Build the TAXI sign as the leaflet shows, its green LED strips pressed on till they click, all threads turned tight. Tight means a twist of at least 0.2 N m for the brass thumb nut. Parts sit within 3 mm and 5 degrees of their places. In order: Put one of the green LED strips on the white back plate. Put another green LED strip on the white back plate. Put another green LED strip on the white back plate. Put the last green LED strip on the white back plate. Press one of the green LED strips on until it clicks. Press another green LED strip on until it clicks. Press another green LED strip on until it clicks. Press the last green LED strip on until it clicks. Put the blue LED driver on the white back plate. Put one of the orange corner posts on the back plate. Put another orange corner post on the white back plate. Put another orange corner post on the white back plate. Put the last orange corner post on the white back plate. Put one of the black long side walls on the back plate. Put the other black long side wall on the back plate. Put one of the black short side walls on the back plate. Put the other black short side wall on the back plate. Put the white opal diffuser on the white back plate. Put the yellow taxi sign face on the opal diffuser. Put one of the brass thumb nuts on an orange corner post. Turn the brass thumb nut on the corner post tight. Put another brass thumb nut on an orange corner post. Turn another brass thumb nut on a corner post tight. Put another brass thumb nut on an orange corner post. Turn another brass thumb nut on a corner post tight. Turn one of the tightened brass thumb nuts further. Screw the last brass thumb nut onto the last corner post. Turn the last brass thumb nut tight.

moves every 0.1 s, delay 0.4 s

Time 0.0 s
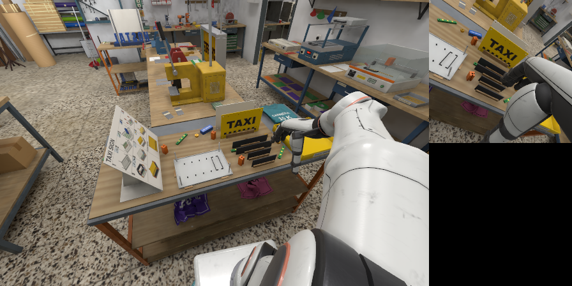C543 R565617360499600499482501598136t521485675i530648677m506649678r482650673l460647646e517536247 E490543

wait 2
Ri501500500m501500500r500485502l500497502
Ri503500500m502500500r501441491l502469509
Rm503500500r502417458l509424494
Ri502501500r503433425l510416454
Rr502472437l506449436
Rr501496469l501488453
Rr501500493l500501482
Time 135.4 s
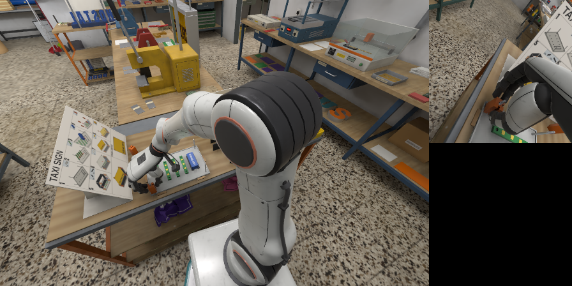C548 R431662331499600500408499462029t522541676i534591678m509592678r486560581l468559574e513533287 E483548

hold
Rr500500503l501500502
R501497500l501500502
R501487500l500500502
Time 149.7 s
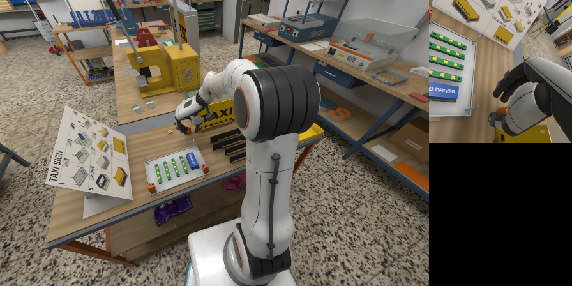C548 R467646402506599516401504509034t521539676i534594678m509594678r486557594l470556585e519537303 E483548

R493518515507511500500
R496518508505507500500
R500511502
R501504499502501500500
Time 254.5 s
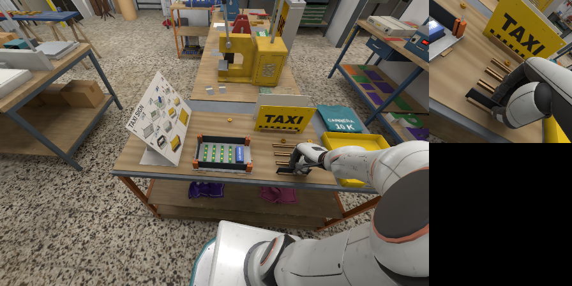C550 R588663345499600499507501600004t521553677i533577678m509579678r486557594l470555585e542530253 E511551

Rt503524490i497489495m499490494r500500496l501501496
Rt502522492r500500496l501501496
Ri497488496m499489495r500500496l501501496
Rr500500496
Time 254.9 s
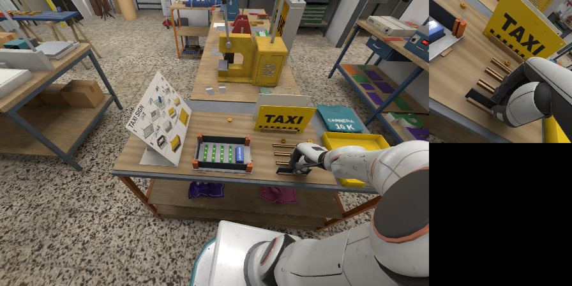C550 R588663345499600499507501600000t521555676i534576678m509576678r486557593l470556583e542530253 E511551

Rr500501496l500501497
Ri498488495r499501496l500501497
R500493500500498500500
R500481500501495500500m499490495r499501497l500501497
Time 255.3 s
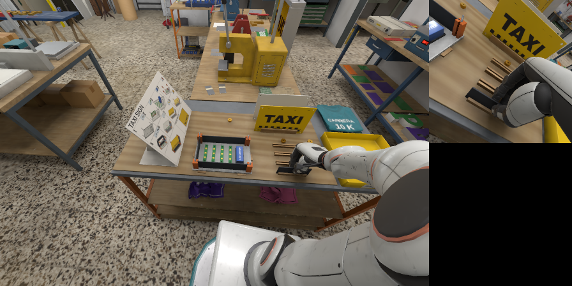C550 R588663345499600499507501600000t521556676i533576678m509576677r486557587l470557578e542530253 E511551

R498469500501491500500
R495461501500487501500
R491461504500485501500t503522491r500502498l500501499
R487468506500483501500
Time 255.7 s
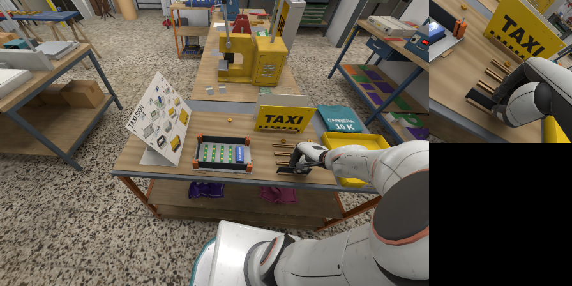C550 R588661345499600499505501600000t521556676i534575678m509575677r486558583l470558575e542530252 E511551

R483477508500483501500
R480484510500483501500
R477488511500482501500
R477490511500482502500
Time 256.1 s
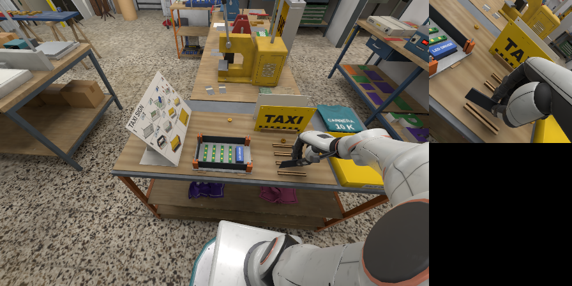C550 R585645347499600501485499599000t521556676i534575678m508576677r486560580l469559572e537530247 E511551

R477491511501482502500
R477492511501482502500
R477491511500483501500
R476491511500482501500
